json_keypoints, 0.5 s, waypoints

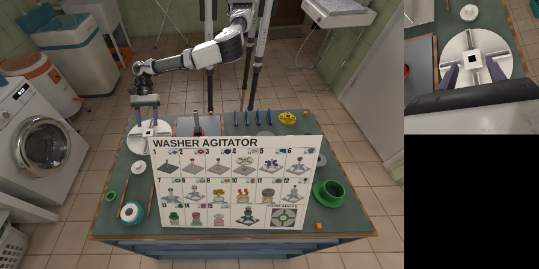R 696 -437 63, 71 1 -71, 1 -100 0, 59. Base. Camera 1216 -167 627, -62 -5 -78, 0 100 -7
{"arm": {"points": [611.2, -437.5, 147.9, 695.5, -397.1, 63.0, 696.2, -476.2, 62.9]}, "base": [0.0, 0.0, 0.000]}

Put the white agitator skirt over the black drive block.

{"arm": {"points": [636.0, -437.8, 124.2, 720.4, -397.6, 39.2, 721.1, -476.6, 39.3]}, "base": [0.1, 0.0, 0.000]}
